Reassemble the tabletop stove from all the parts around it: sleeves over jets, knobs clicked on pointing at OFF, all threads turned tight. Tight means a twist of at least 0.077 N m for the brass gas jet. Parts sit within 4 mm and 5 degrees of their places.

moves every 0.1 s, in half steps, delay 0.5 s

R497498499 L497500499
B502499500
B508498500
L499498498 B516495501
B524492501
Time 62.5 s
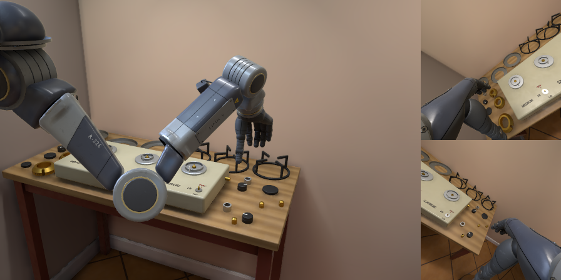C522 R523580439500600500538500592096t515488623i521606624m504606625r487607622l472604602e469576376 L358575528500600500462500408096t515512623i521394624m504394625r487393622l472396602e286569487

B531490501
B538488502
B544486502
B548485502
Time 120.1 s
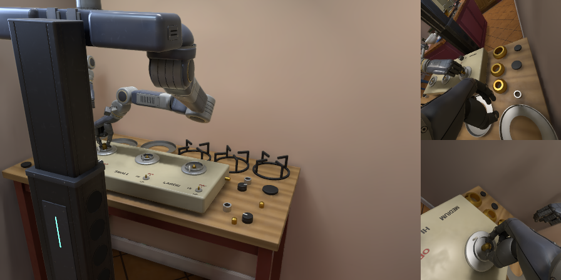C522 R394629559500600499406501535001t511535623i521559626m506544569r490540561l479540554e492579527 L354618619498599517484483597021t515471624i523435625m506435626r490460566l479461560e334539568

R498498494502604499500t503520493i503481493m500501498r499501499e405502502
R497498497500604500500
R497500497499602498500
R497498499501596497500r500502499l500501500
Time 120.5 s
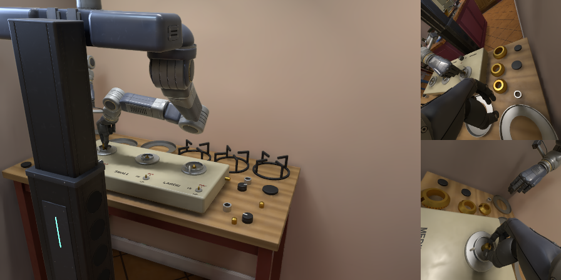C522 R394629559499600499442501582003t515533624i516559626m506544566r490541558l479540553e487587522 L354617619498599517484483597021t515471624i523435625m506435626r490460566l479461560e334539568

R497498499501596497500e405470498
R497498499499600498500
R497498499499580498500
R499498498500540500500
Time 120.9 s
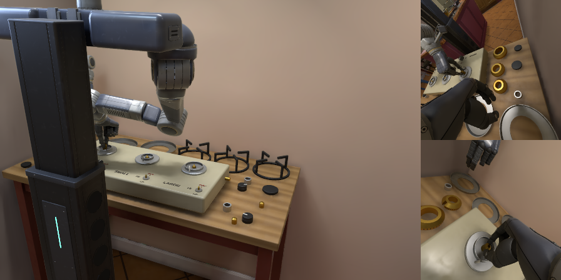C522 R394629559499600499516501599004t515533624i516558626m506545563r490542557l479541551e468589521 L354617619498599517484483597021t515471624i523435625m506435626r490460566l479461560e335540568

R499498498t507520493
hold
hold
R501498497500500500500
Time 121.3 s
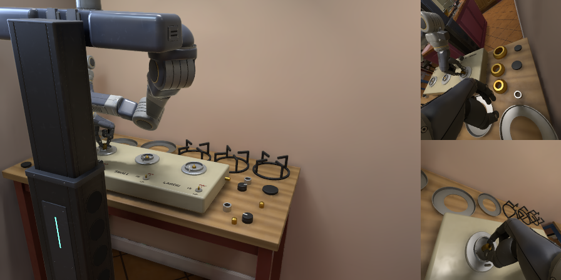C522 R394629559499600500582501557004t514533624i516559626m506545563r490543556l478542551e448584520 L354617619498599517484483597021t515471624i523435625m506435626r490460566l479461560e335540568

hold
hold
hold
R498500501499498498500t503513496i502488496
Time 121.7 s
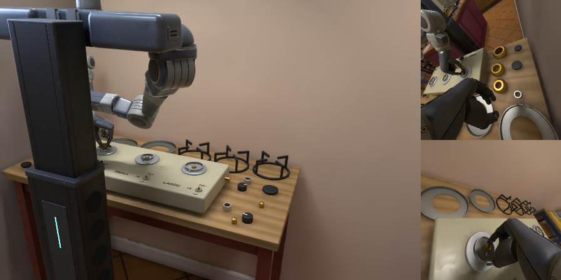C522 R394629559499600500588501548004t514533624i516559626m506545563r490543556l478542551e443582519 L354617619498599517484483597021t515471624i523435625m506435626r490460566l479461560e335540568

R498500501499494498500t500502499i500498499
R498500501500490500500t500499500i500501500
R498500501500480500500t501497500i500502500
R499500498499450498500t501497500i499503500
R503498497499418498500t501494500i499507499m500500502r500499501l500499501
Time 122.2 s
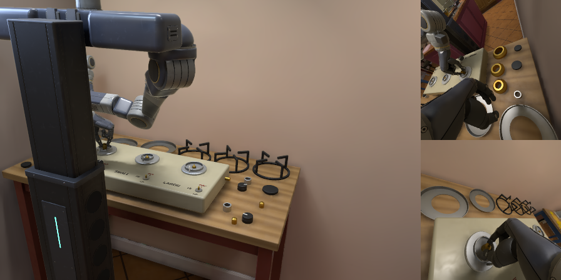C522 R394629559499600500588501548004t515533624i516559626m506545563r490543556l478542551e444583519 L354617619498599517484483597021t515471624i523435625m506435626r490460566l479461560e335540568

R504498494498402501500m500501504r500500503l500500503e592528510
R502498495500398500500t500498500i500504500m500499507r500499504l500499504
R500500496500398500500i500501500m500499504r500497505l501498506
R501500497500398500500m500499506r500498506e596508500
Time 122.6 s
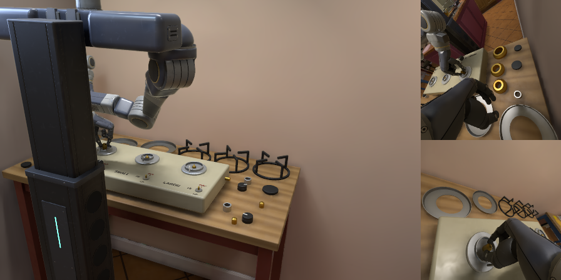C522 R394629559499600501585501552007t514531624i515561626m506545563r490543556l478542551e445583519 L354617619498599517484483597021t515471624i523435625m506435626r490460566l479461560e335540568

R501498497500398500500m500499505r500500504l500500502
R501498497500398500500m500499504r500501503l500500502e585490504
R501500497500398500500m500500502r500500502
R502498499500400500500m500501501
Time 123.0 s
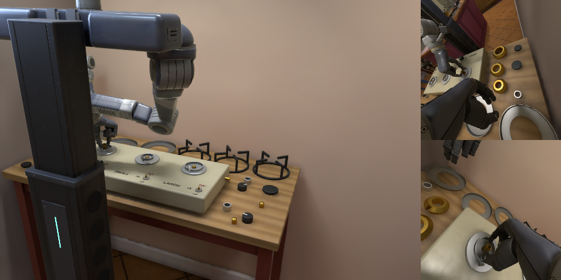C522 R394629559499600499540501592015t515526624i515567625m506545565r490543558l478541553e463589520 L354617619498599517484483597021t515471624i523435625m506435626r490460566l479461560e335540568

R502498499498406501500r500499501e544452530
R502498499498412501500
R501498502498416501500
R501498502498416501500
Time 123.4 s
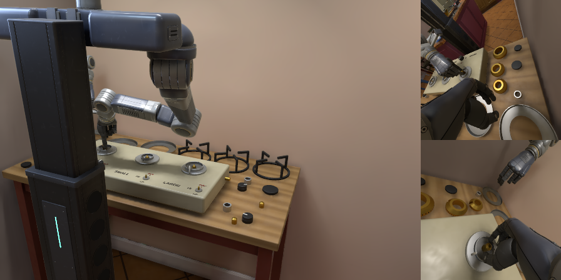C522 R394629559501600499456501590014t515526624i515567625m507543573r490541564l478540558e482589520 L354618619498599517484483597021t515471624i523435625m506435626r490460566l479461560e335540568

R500496500499414503500
R499496498501406502500
R499498498501400502500
R499498496501398502500
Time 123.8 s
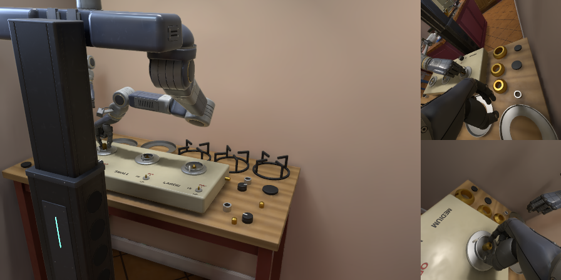C522 R394630559501600500408501539014t515526624i515567625m507544574r490540566l478539559e492581526 L354617619498599517484483597021t515471624i523435625m506435626r490460566l479461560e335540568

R499496496499410503500
R499494496500448500500
R501496497500484500500
R506500498
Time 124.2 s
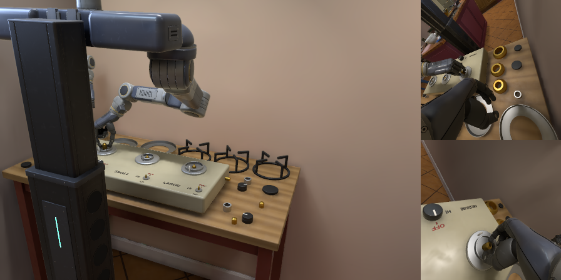C522 R394630559501600500401501485014t515526624i515567625m507544574r490540566l478539559e485575531 L354617619498599517484483597021t515471624i523435625m506435626r490460566l479461560e334540568

hold
hold
hold
hold
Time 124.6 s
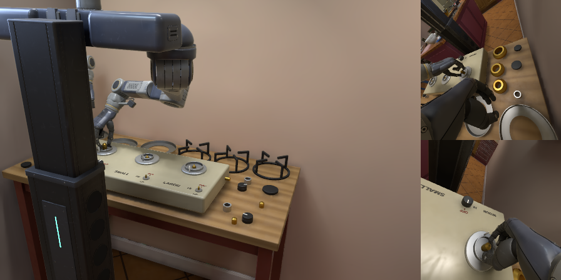C522 R393629559500600500433500426014t515526624i515567625m507544574r490540566l478539559e468569536 L354618619498599517484483597021t515471624i523435625m506435626r490460566l479461560e334540568

R501500497502500499500
hold
hold
R502498495500504500500t500502500i500498500e505494502
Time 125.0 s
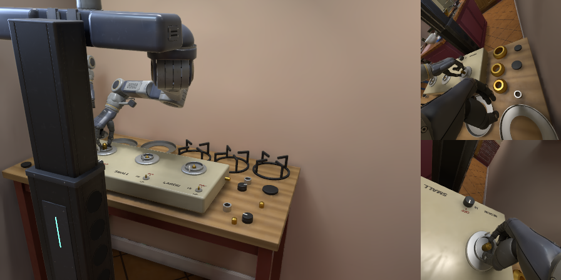C522 R394629559500600500435500424014t515526624i515567625m507544574r490540566l478539559e468569536 L354617619498599517484483597021t515471624i523435625m506435626r490460566l479461560e334539568

R502496495499508503500t500505500i500495500
R503496497501510502500
R501498497500510500500t500505500i501495500
R501500497500516500500t500504500i501495500
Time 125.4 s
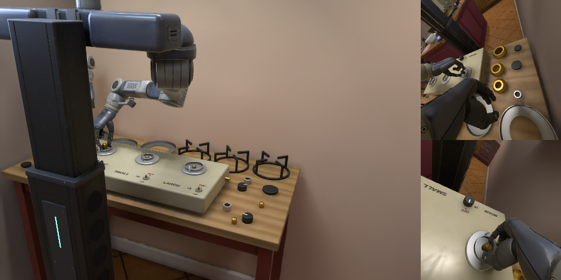C522 R394629559501600500435501424014t515526624i515567625m507544574r490540566l478539559e468569536 L354617619498599517484483597021t515471624i523435625m506435626r490460566l479461560e334540568

R501500497500528500500t500504500i501494500
R503500497500556500500t500502499i500496499
R504500499502582499500t501510497i501490496m500500498r500500498l501500499e578528479
R504500499502590499500t502516494i503483493m500500497r500500497l501500497
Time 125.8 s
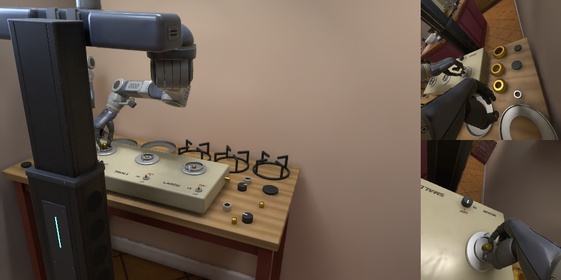C522 R394629559500600500432500427010t515529624i515565626m507544574r490540566l478539559e470569536 L354617619498599517484483597021t515471624i523435625m506435626r490460566l479461560e334539568

R503500497500590500500t502518493i503481492
R502500495500588500500t502517494i504480493m500500497r500500497e536546460
R500498496501588502500m500500497r500500497l501500498e512566448
R500498496501590502500i503480493m500500497l501501498
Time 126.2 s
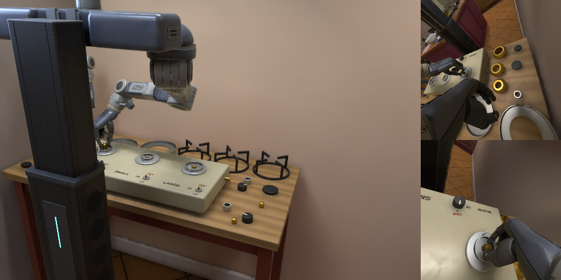C522 R394629559500600500416500446005t515532625i516561626m507544574r490540566l478539559e478572534 L354617619498599517484483597021t515471624i523435625m506435626r490460566l479461560e334539568

R500498496500590500500m500500497r500500497l500501498
R501500497499596498500
R502500499501602497500t504517494m500500497r500501497l500500498
R501500497501604497500
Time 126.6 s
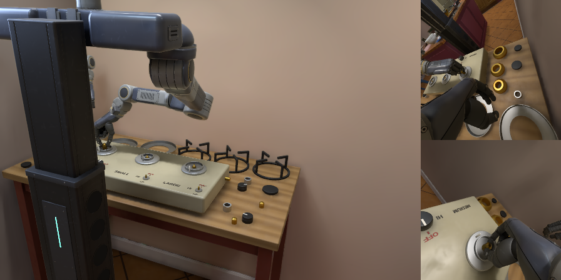C522 R394629559501600500401501510003t515535624i516561625m507544571r490540563l479539556e491579527 L354617619498599517484483597021t515471624i523435625m506435626r490460566l479461560e334540568

R501498497501606497500i503482493m500500497l500501498e415506500
R501498497501606497500t503518494m500500497r499501498
R501498497501606497500
R501498497501602497500e400474508
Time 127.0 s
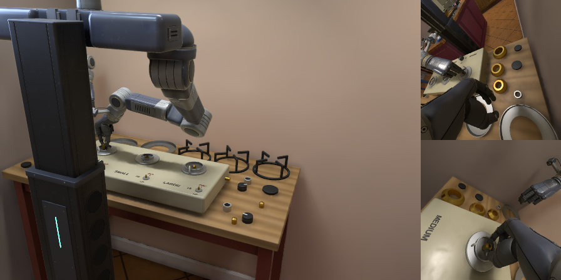C522 R394629559499600499423500564003t514534624i515560626m507544567r490540560l479540554e487590518 L354617619498599517484483597021t515471624i523435625m506435626r490460566l479461560e334540568

R501498497499596498500m500501500r500502499l500501499
R501498497499598498500
R501498497499600498500
R500498496499572498500t505519493i503483493
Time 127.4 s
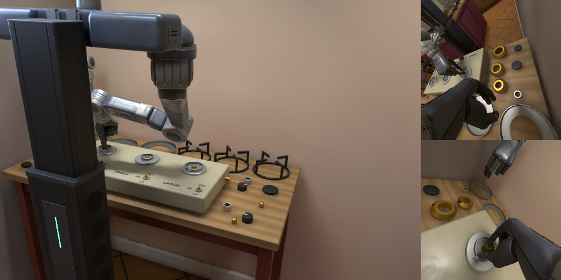C522 R394629559499600500499500600004t515533624i516559625m507544564r490541557l478541552e471593517 L354617619498599517484483597021t515471624i523435625m506435626r490460566l479461560e335540568

R500498496499532498500
hold
hold
R501498497499498498500t503513496i502489496
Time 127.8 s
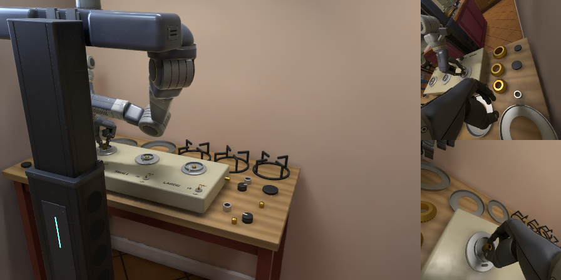C522 R394629559499600500567501574004t514533624i516559625m507545563r490543556l478542551e451588517 L354617619498599517484483597021t515471624i523435625m506435626r490460566l479461560e335540568

R501498497499496498500t500503499i500497499
R501498497500492500500t499499500i500501500
R501498497500482500500t500498500i500502500
R501500497500450500500t500497500i500503500e544518509
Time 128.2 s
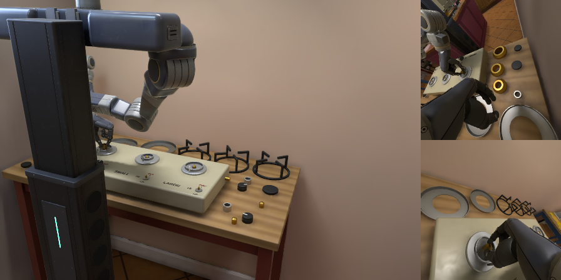C522 R394629559500600500588500548004t514533624i516559625m507545563r490543556l478542551e442584516 L354617619498599517484483597021t515471624i523435625m506435626r490460566l479461560e335540568

R503500497500416500500t500496500i499505500m500500501r500499501l500499501
R503500497500400500500t500496500m500498504r500498504l501498503
R502498495500400500500t501497500i500503500m500497505l501498506
R500498496499400498500t501499500i500501500m499500505r500498506l500499503e594520499
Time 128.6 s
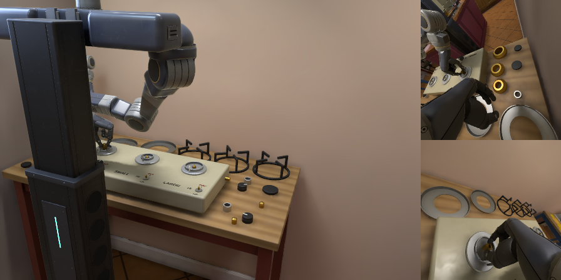C522 R394629559500600500586500551006t514532624i515561625m507545563r490543556l478542551e443584516 L354617619498599517484483597021t515471624i523435625m506435626r490460566l479461560e335539568

R500500496499398498500m499500503r500500504l501498503
R501500497500398500500m500500502r500500503l501498503e590508494
R501498497501398502500m500500502r500500502l501499504
R501498497500398500500m500500502r500500502e574484508
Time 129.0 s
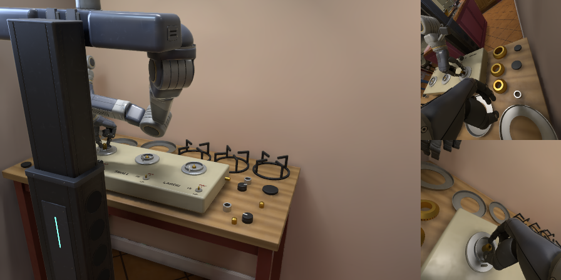C522 R394629559500600500548500588012t514528624i515565625m507545564r490542557l478541552e457590517 L354617619498599517484483597021t515471624i523435625m506435626r490460566l479461560e335540568

R502500499500400500500m500500502r500500502
R502500499498404501500m500500502r500500502
R502498499498406501500m500500502
R503498501498408501500m500500502
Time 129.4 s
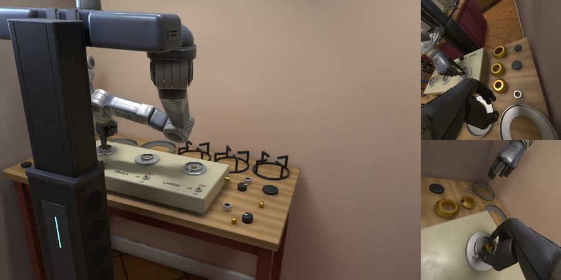C522 R394629559501600500474500597013t515527624i515567625m506543569r490541563l479539557e477594516 L354617619498599517484483597021t515471624i523435625m506435626r490460566l479461560e335540568

R503498501498412501500m500500502
R500496500498410501500
R499496498499402503500m500501501
R499498496501398502500
